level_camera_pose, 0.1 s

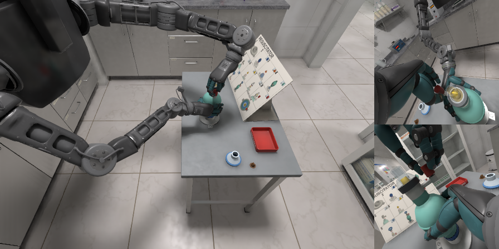R 124 630 647, 47 40 78, 86 0 -52, 86, tips 15 -5 125, 21 98 127, 4 94 126, -13 92 123. L 124 515 599, -1 100 -2, 73 2 68, 29, tips 16 -24 124, 23 -68 126, 6 -68 125, -10 -41 61. Base. Camera 748, 0 78 63, 100 0 0
R531658412547540578586500448086t500500500i500500500m500500500r500500500 L531629400499600498573502568029t500500500i500500500m500500500r500500500 B500500500

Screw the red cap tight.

R531658412547540578586500448071t499523502i500495501m500490499r500496500 L531628400500600498569502573029t500499500i500499500m500499500r500500504
